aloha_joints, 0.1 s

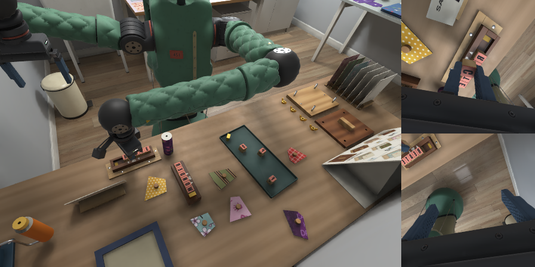R joints 161 74 -132 118 -62 106 -139, 537 -471 304, 0 0 -100, 0 -100 0, 110. L joints 104 2 -96 85 112 -82 24, 681 -286 94, -13 -8 -99, -84 -53 15, 23. Torso joints 452. Base. Camera 1091 -161 673, -61 18 -78, 22 97 5
[1.819, 0.036, -1.670, 1.492, 1.961, -1.436, 0.412, 0.21, 2.816, 1.290, -2.304, 2.063, -1.090, 1.856, -2.419, 1.00, 0.452, 0.000, 0.000, 0.000]

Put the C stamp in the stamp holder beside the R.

[1.787, -0.045, -1.649, 1.415, 1.963, -1.478, 0.180, 0.17, 2.816, 1.289, -2.304, 2.063, -1.089, 1.855, -2.419, 1.00, 0.452, 0.000, 0.000, 0.000]
